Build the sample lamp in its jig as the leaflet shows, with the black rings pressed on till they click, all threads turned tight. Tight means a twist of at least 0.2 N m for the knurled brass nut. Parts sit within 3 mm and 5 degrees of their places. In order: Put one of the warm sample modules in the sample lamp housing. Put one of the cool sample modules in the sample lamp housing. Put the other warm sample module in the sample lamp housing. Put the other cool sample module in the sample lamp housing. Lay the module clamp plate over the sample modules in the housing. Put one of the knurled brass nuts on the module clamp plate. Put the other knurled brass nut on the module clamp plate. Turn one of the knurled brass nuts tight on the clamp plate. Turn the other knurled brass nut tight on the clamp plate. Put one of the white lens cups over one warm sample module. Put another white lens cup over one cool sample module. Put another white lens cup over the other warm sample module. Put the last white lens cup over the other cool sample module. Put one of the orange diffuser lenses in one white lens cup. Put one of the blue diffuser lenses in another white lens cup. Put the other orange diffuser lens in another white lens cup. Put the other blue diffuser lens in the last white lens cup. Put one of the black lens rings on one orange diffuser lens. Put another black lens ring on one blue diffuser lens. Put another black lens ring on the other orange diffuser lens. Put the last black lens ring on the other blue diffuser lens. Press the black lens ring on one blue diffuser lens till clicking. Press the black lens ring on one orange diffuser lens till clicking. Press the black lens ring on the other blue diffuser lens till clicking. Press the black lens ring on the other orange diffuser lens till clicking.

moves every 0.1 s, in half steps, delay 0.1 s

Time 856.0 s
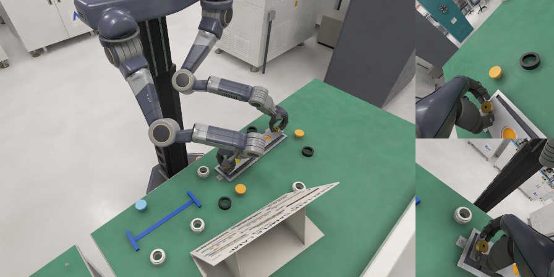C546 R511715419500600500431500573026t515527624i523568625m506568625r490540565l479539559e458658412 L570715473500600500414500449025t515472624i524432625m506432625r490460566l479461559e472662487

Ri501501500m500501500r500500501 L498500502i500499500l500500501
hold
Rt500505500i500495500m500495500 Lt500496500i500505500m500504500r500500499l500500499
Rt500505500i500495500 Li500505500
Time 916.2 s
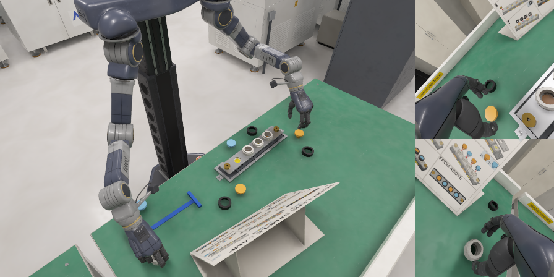C546 R452713334500600500567500426060t515509624i524584625m506584625r490540566l479539560e413674425 L588701470500600500454500589058t515490624i524416625m506416625r490460566l479461559e543662562

R498512500
R500524500
R500530502
R500532502t500503500i500498500m500497500
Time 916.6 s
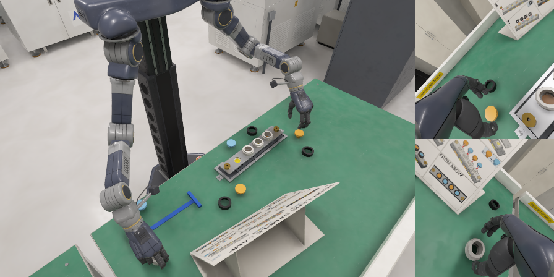C546 R452716334500600500567500426060t515509624i524584625m506584625r490540566l479539560e414674425 L588701470500600500454500589058t515490624i524416625m506416625r490460566l479461559e543662562

R498528502t500506500i499497500l500500499
R498520502498500502500t500503500i500498500
R500508500t500507500i499496500m500497500r500500499
R500502500500500500500t500499500i500499500m500499500r500501500
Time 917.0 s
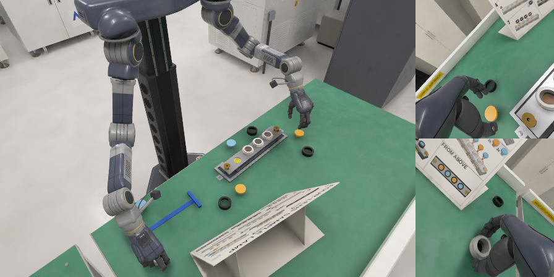C546 R452722334499600500567500426053t515513624i524581625m506582625r490540566l479539559e414675426 L588701470500600500454500589058t515490624i524416625m506416625r490460566l479461559e543662562

Ri500501500r500500501l500500501
R498498502t500503500i500496500m500496500r500500501
Rm500495500
Ri500495500m500495500
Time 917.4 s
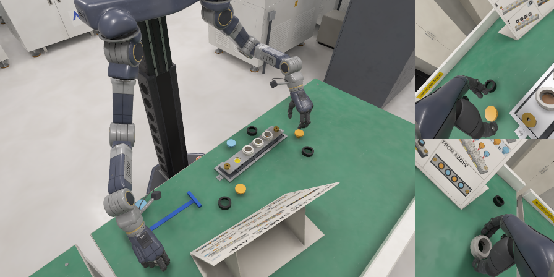C546 R452722334499600500567500426048t515515624i524578625m506578625r490540566l478539560e414675426 L588701470500600500454500589058t515490624i524416625m506416625r490460566l479461559e543662562

Rt500499500i500498500m500495500
Rt500503500m500499500
Rt501513498i500495499m500496499r500500498l501501498
Rt502522496i499491499m500493498r500500497
